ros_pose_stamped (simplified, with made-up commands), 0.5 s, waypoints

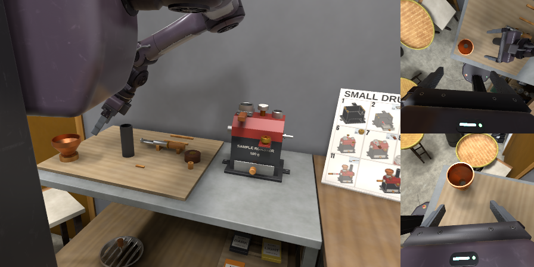R 513 104 129, -5 58 -81, 100 8 0, 106. L 464 204 353, 0 1 -100, 0 -100 -1, 110. Base. Camera -331 -275 439, 93 6 -36, 7 -100 2
right_pose: {position: {x: 0.5132, y: 0.1042, z: 0.1286}, orientation: {x: -0.646, y: -0.700, z: -0.205, w: 0.226}}
right_gripper: {position: 0.1056}
left_pose: {position: {x: 0.4640, y: 0.2042, z: 0.3528}, orientation: {x: -1.000, y: 0.000, z: 0.002, w: 0.004}}
left_gripper: {position: 0.1100}
base: {forward: 0.0000, left: 0.0000, turn_left: 0.000}

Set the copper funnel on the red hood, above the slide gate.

right_pose: {position: {x: 0.5108, y: 0.1143, z: 0.1288}, orientation: {x: -0.646, y: -0.702, z: -0.203, w: 0.222}}
left_pose: {position: {x: 0.4613, y: 0.2165, z: 0.3518}, orientation: {x: -1.000, y: 0.000, z: 0.001, w: -0.002}}
base: {forward: -0.0200, left: 0.0887, turn_left: 0.005}
